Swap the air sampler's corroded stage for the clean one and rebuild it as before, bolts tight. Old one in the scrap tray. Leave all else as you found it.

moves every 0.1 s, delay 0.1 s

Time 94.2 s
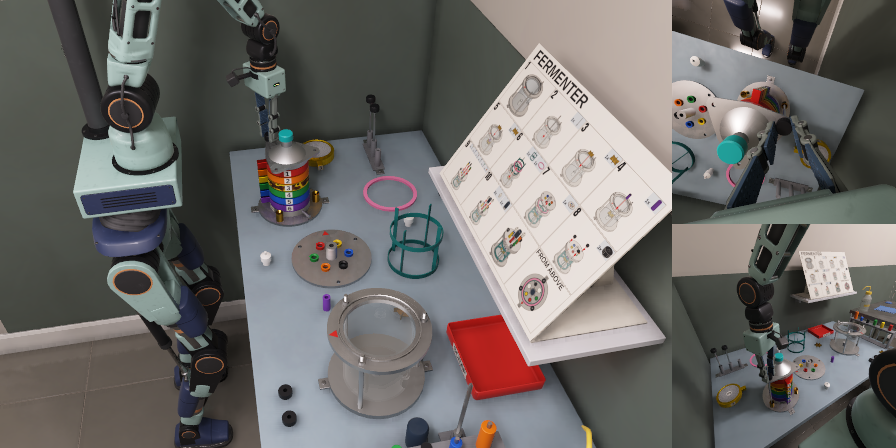C541 R456711586500600499424500565025e416575545

R502501501501439501500
R501501502501439500500
R501501502501439501500
R501501501501439501500e512504487
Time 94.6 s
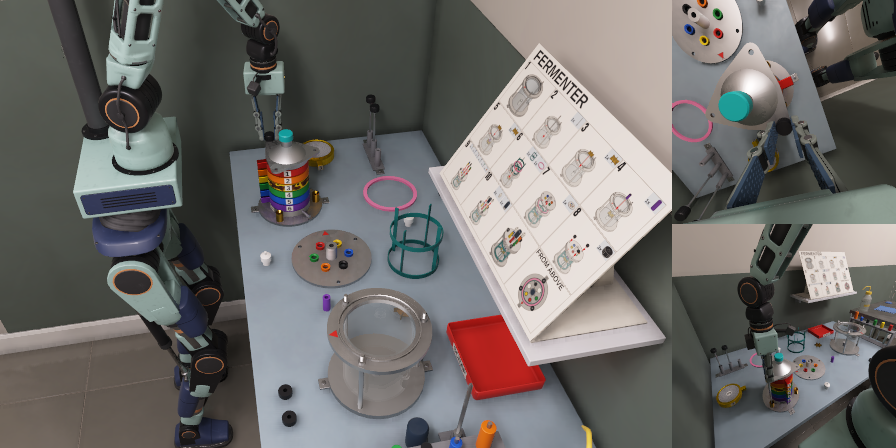C541 R456710586500600500402500482025e418575542

R501501501501440501500
R500501501501440501500
R500501501501440501500
R500501501500441501500e518509480
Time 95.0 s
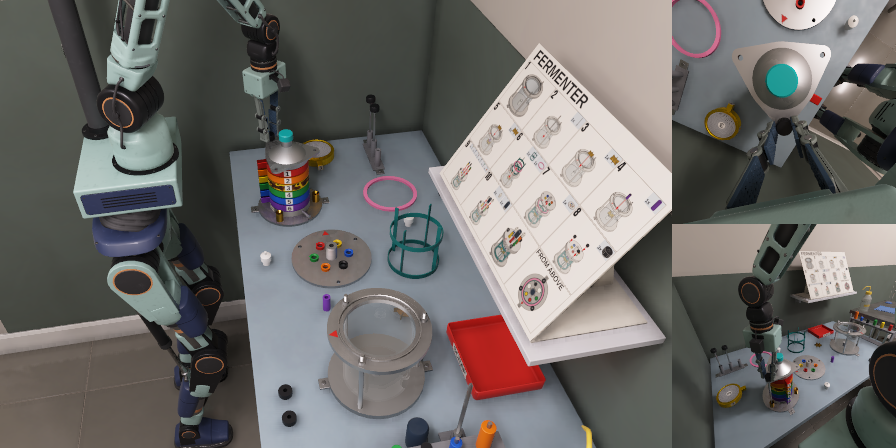C541 R457710586500600500452500412025e422577536

R500501501500446501500
R500501500501466501500
hold
R500501500500498500500
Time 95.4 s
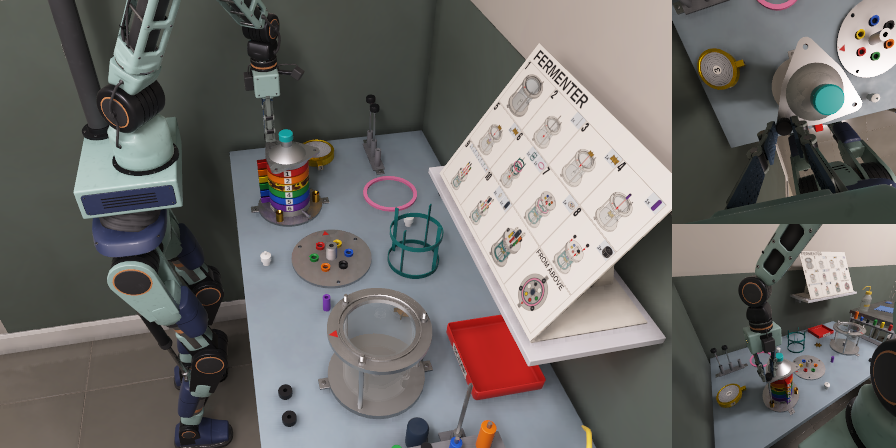C541 R457710586500600500523500403025e428580529

hold
hold
R500501500500502500510
R500501500500507500500
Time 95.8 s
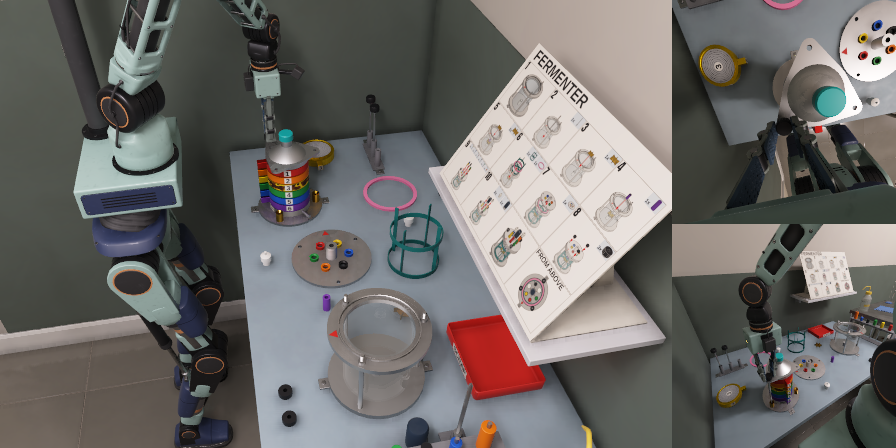C541 R457710586500600500525500403025e428580529

R500501500500525500500
R500500500500543500500
R499500500500554500500
R500500500500558500500
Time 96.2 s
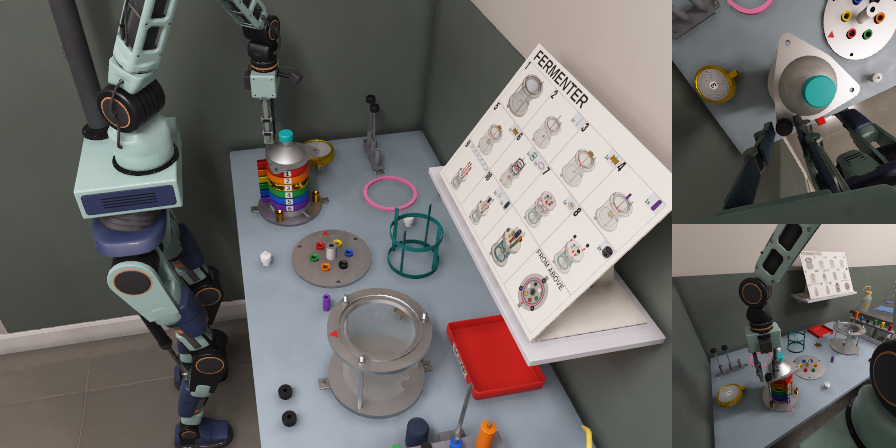C541 R457711586499600500489500401035e426578533

R500499500499560500500
R500499501499559500500
R500500501499559500500
R500500500500560499500
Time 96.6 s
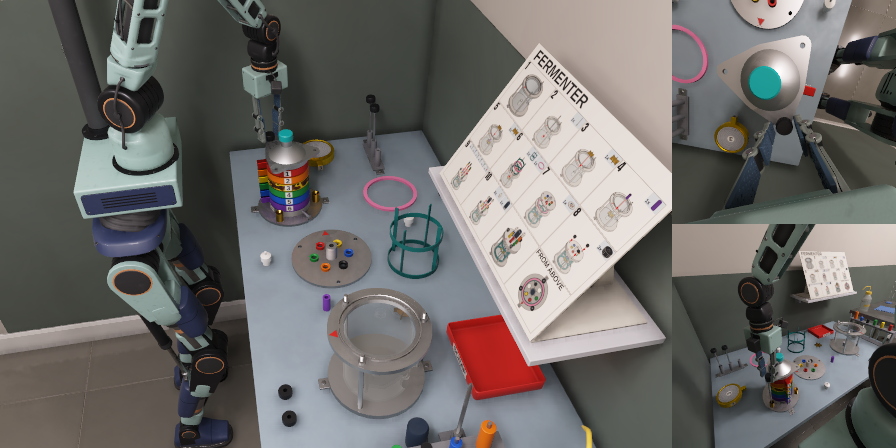C541 R457711586499600500417499445035e420576539

R500500500500559499500
R500500500499559500500
R500500500499560501500
R501500500500559500500
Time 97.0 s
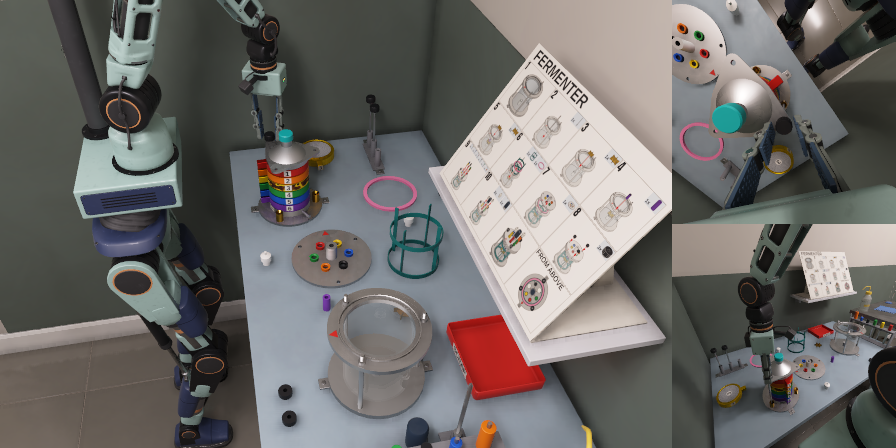C541 R457711586500600500405500530035e417575544

R500500500500559499500
R500500500499560500500
R500500500499559500500
R500500500500559500500
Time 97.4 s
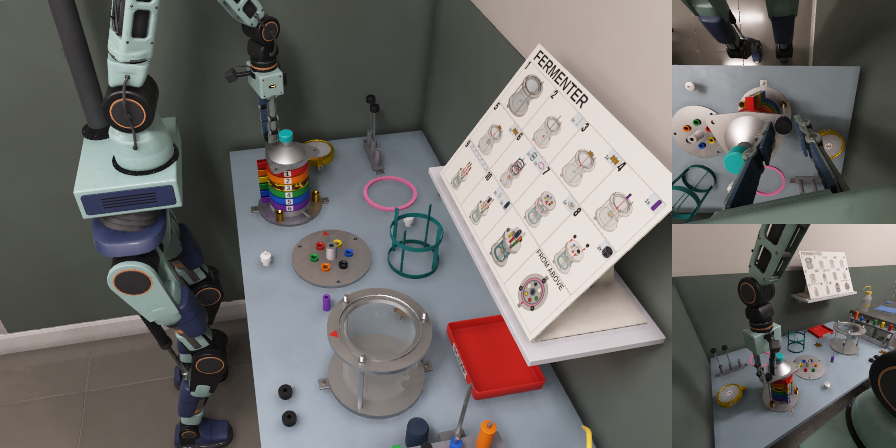C541 R457711586499600500464500593035e415575546

R499500500500560500500
R500500500500559500500
R501500500499559500500
R500500500499559500500
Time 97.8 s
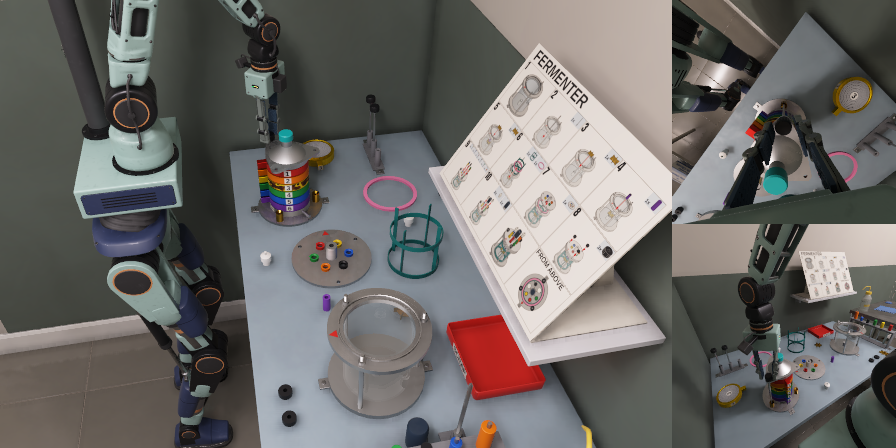C541 R457711586499600500550500586035e413574549

R500500500499559500500
R500500500500559499500
R500500500500557499500
R499499500500551500465
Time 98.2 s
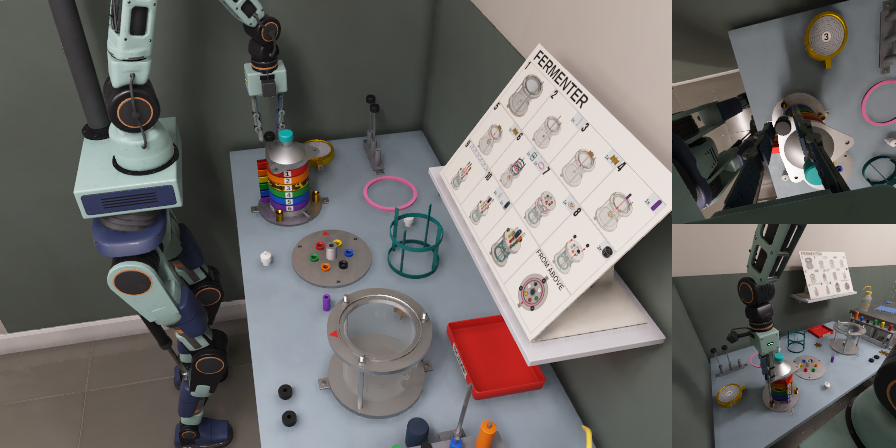C541 R457711587499600500599501515035e412574550

R500500500500533500500
R500500500500510500500
R501500500500480500500
R501500500500455500500
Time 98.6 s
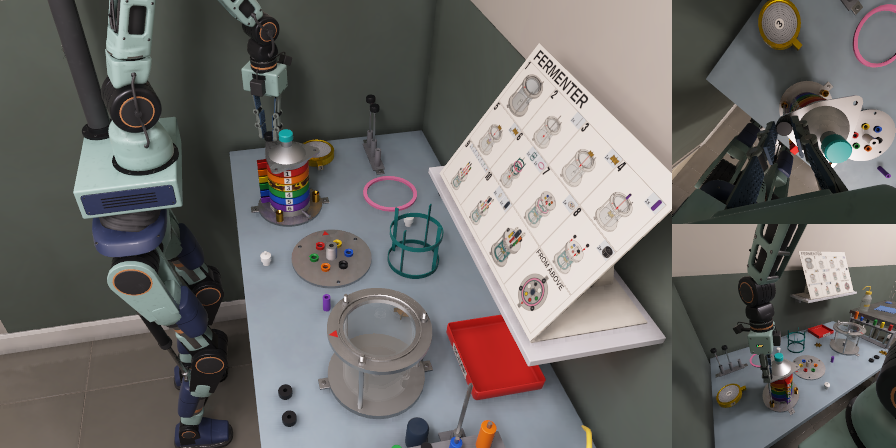C541 R457711587500600501594501467026e411574551

R501500500500443500500
R501500500500440500500e506500494
R501500500500440500500
R502500500501440500500
